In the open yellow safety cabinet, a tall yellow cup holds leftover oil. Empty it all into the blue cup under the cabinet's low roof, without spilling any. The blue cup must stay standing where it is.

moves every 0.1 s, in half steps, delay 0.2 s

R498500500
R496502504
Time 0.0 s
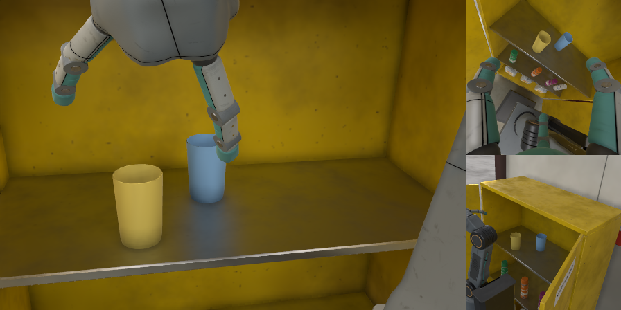C521 R486521348486567573596492526142t500418647i571541647m429541647e561506333

R491508511502500498500
R483516526504500496500
R470528542505500493500
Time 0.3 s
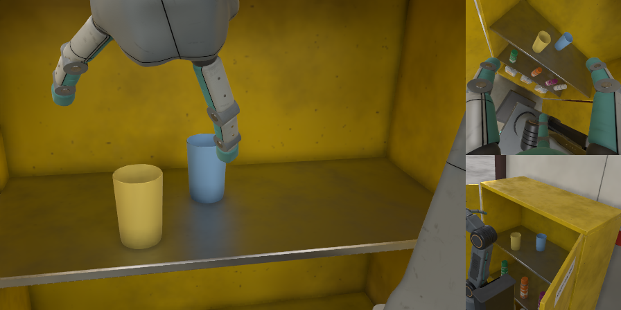C521 R486521348486567573596492526142t500418647i571541647m429541647e561506333

R456540559505500493500
R446552572505498493500
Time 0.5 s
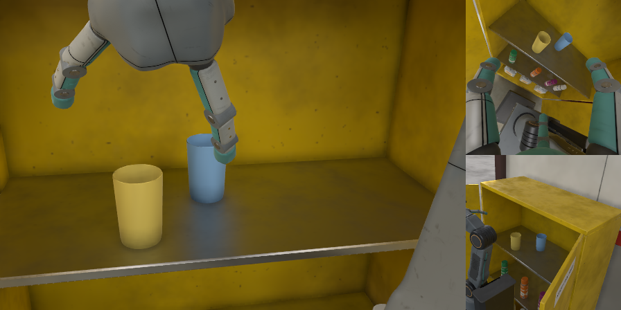C521 R484522350487566574596490526142t500418647i571541647m429541647e561505331

R439562585505494493500
R438568591504492496500
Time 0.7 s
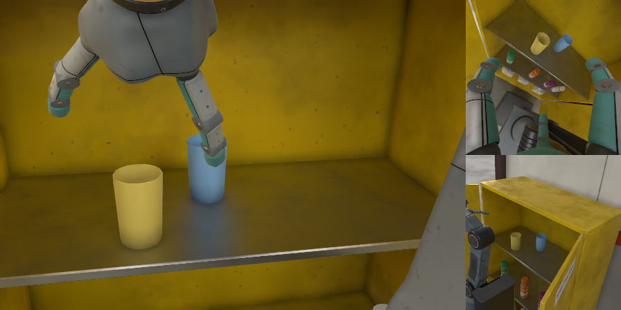C521 R481526355489565575596487525142t500418647i571541647m429541647e560505327

R442570597502490500500
R449570600502488502500
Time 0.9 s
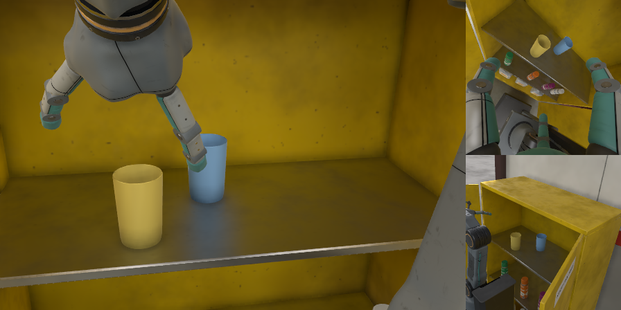C521 R475531363489564576595484527142t500418647i571541647m429541647e558504324

R455572602500484504500
R463574603501482506500t500501500i499500500m501500500
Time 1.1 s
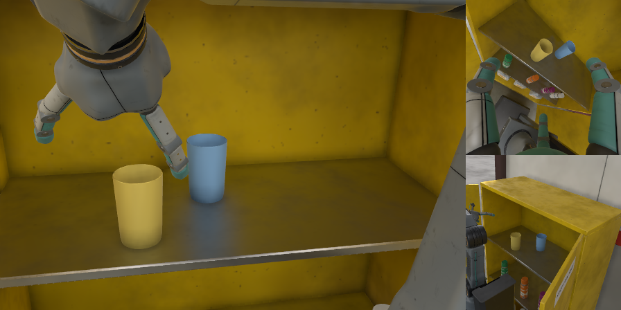C521 R470538371488564576594484529142t500418647i571541647m429541647e556504321

R473576606499478508500t500503501i496498502m504498502
R482576607499474512500t500507502i490494503m510494503
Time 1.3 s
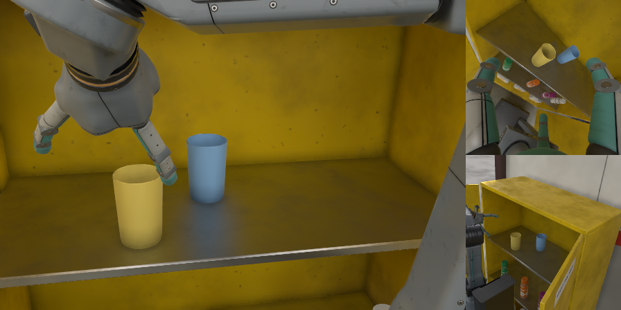C521 R466545382483564575593485534142t500418647i571541647m429541647e553503319

R493576603502472514500t500504501i496497502m505497502
R503576596504470518500t500512503i485491504m515491504
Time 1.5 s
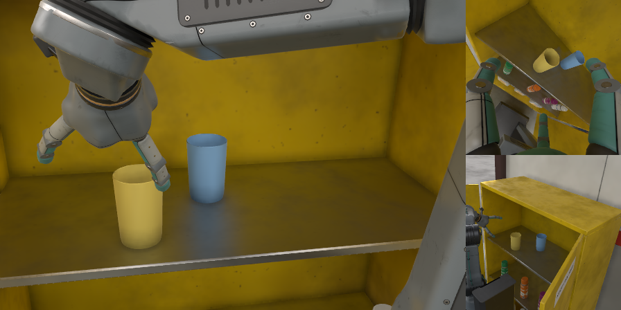C521 R464551389478564574591487539142t500420647i569540648m431540648e551503317

R510572587506470519500t500499499i503502498m497502498
R519568578506468521500t500507501i490495501m509495501
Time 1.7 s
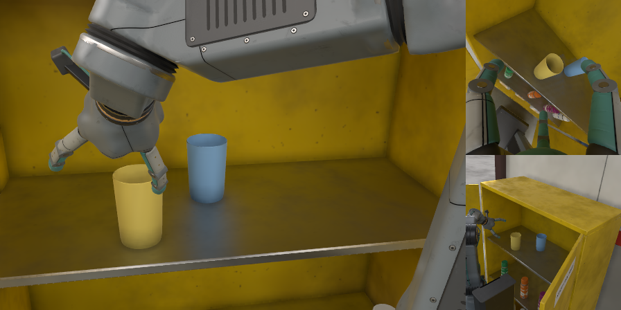C521 R463557398469562572588490546133t500424648i564537649m436537649e549503315

R526562570508468521500t500497497i506503496m494503496
R533558563513470523500t500502499i501500499m499500499
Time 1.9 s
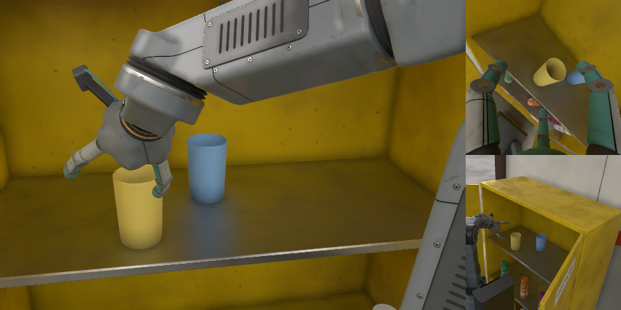C521 R463563406459559570584495554126t500427649i561535650m440535650e546503314

R536554554515470525500t500512501i488493501m513493501
R539550546515472527500t500498499i503502498m497502498
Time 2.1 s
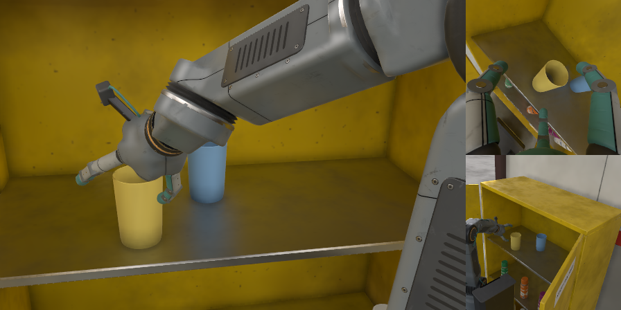C521 R466570413447553566578499563126t500428648i561535648m439535648e543502316

R542546538517472526500
R544546533519472528500
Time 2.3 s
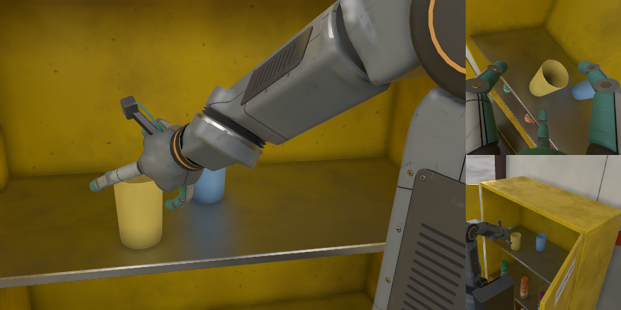C521 R468574416440548564573501568112t500435649i555531650m445532650e539502320

R545544529521472530500
R545544527522474532500
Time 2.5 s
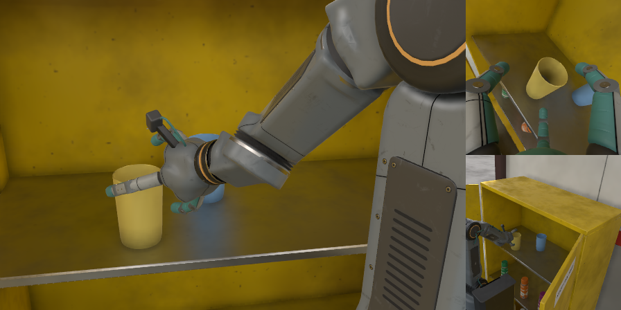C521 R472578419431540561567504574127t500428647i561535647m439535647e536502327

R545540521522476532500
R542536517521478530500
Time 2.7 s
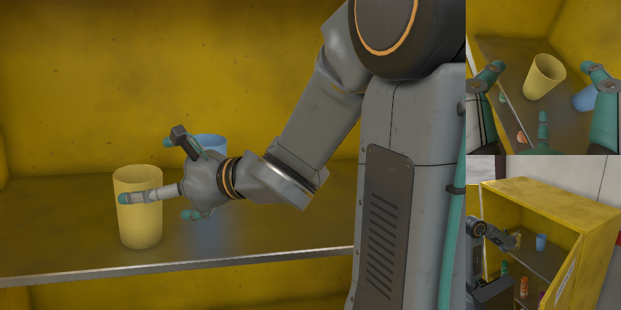C521 R476582422423530557561505579131t500426647i563536647m437537647e535504339

R536532512519480528500
R529526509517484522500
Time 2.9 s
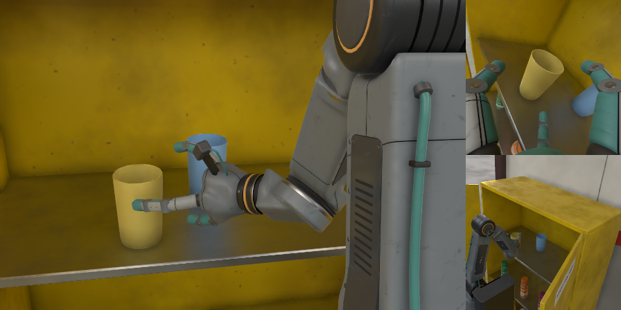C521 R480585424417519553555505584131t500426647i564537647m436537647e536507352

R519518504512488517500
R512510503509494511500
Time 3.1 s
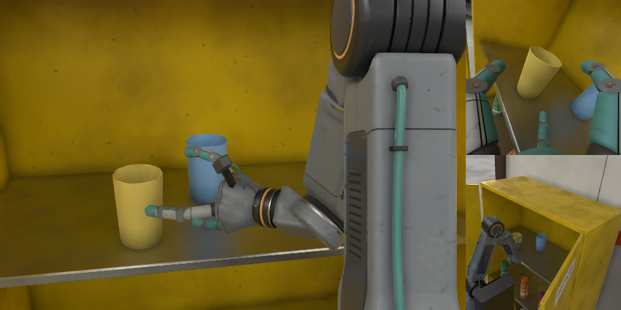C521 R483587425413510549549505587131t500426647i564537647m436537646e538511363

R506506501505496508500
hold
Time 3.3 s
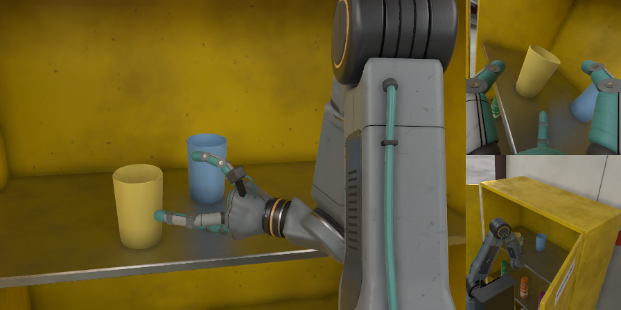C521 R485589425411503546546504589131t500426647i564537647m436537646e539514368

hold
hold
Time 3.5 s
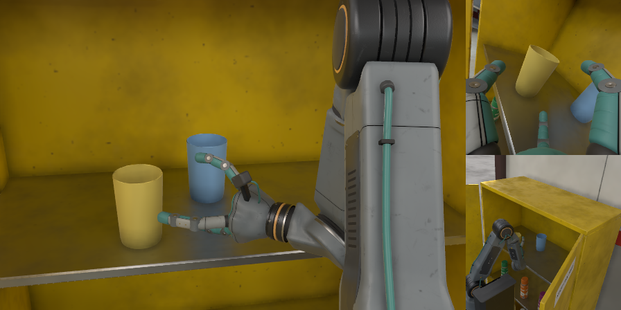C521 R485589426411502545546504589131t500426647i564537647m436537646e540515370

hold
hold
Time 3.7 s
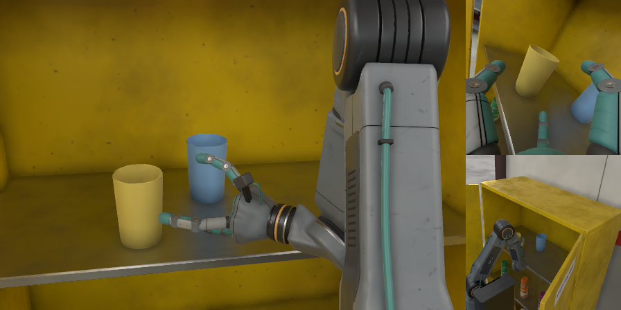C521 R485589426411501545545504589131t500426647i564537647m436537646e540515370

hold
hold
hold
R498498498
hold
R498498496
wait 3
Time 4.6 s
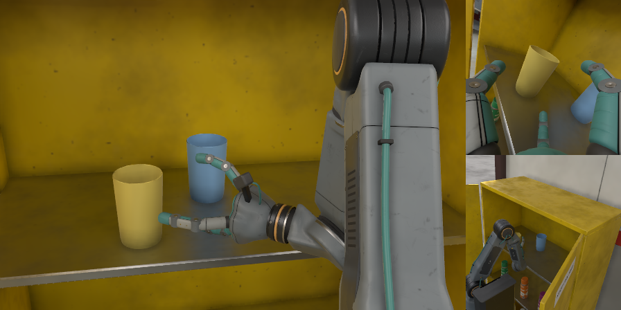C521 R485589425411501545545504589131t500426647i564537647m436537646e540515370

R492500503
R483502510
R468506520
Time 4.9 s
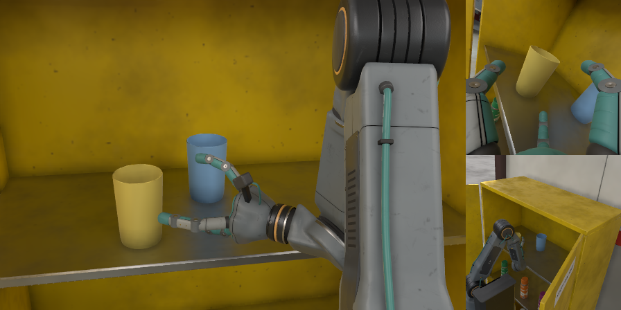C521 R485589425411501545545504589131t500426647i564537647m436537646e540515370

R455508527500502500500
R443510532
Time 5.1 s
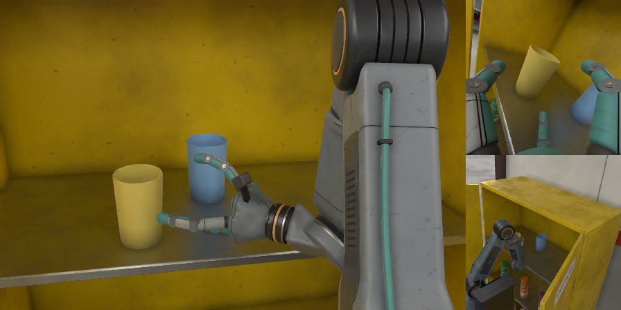C521 R483590426411501545545504589131t500426647i564537647m436537646e538515371

R435508535
R435508533
